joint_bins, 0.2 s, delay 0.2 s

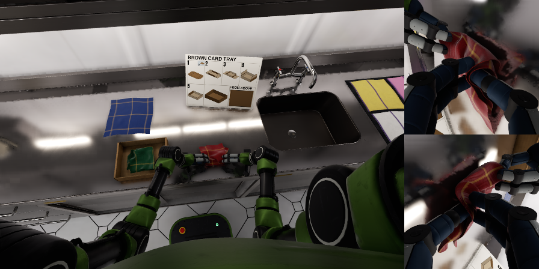R joints 20 -13 93 22 -70 -107, 420 -179 41, 30 81 -51, -11 56 82, 0, tips 0 -8 146, 12 5 148, -12 6 148. L joints -23 -1 81 19 -71 -67, 428 -80 40, 8 -87 -49, -3 49 -87, 0, tips 0 6 147, 12 -5 148, -12 -5 148. Torso joints 840. Base. Camera 97 -10 928, 48 -7 -88, -15 -99 0

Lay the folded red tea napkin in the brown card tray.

129 131 127 132 120 135 0 128 128 128 128 128 128 128 128 128 133 133 124 138 119 132 0 128 128 128 128 128 128 128 128 128 128 128 128 128
